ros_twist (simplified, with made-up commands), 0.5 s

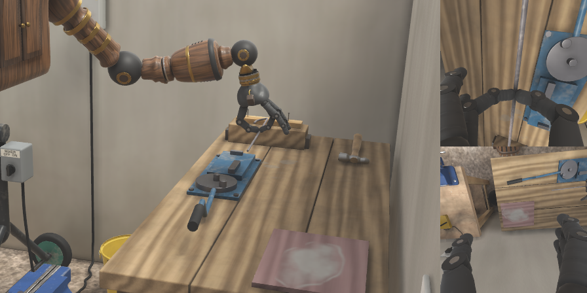R 666 23 638, 0 0 -100, 0 100 0, 126, tips 0 -75 145, 23 74 147, 0 74 147, -23 74 147. L 633 484 182, 25 2 -97, -97 -5 -25, 0, tips 0 12 129, 23 -78 145, 0 -5 132, -23 -78 145. Camera 945 -1423 728, -21 93 -30, 97 23 4

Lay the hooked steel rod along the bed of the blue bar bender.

right_twist: {linear: {x: 0.000, y: 0.000, z: 0.000}, angular: {x: 0.00, y: 0.00, z: 0.00}}
right_gripper: {position: 0.126}
right_thumb: {thumb_x: 0.000, thumb_y: 0.000, thumb_z: 0.000}
right_index: {index_x: 0.000, index_y: 0.000, index_z: 0.000}
right_middle: {middle_x: 0.000, middle_y: 0.000, middle_z: 0.000}
right_ring: {ring_x: 0.000, ring_y: 0.000, ring_z: 0.000}
left_twist: {linear: {x: -0.108, y: 0.023, z: -0.158}, angular: {x: 0.01, y: 0.19, z: -0.04}}
left_gripper: {position: 0.000}
left_thumb: {thumb_x: 0.000, thumb_y: 0.000, thumb_z: 0.000}
left_index: {index_x: 0.000, index_y: 0.000, index_z: 0.000}
left_middle: {middle_x: 0.000, middle_y: 0.000, middle_z: 0.000}
left_ring: {ring_x: 0.000, ring_y: 0.000, ring_z: 0.000}
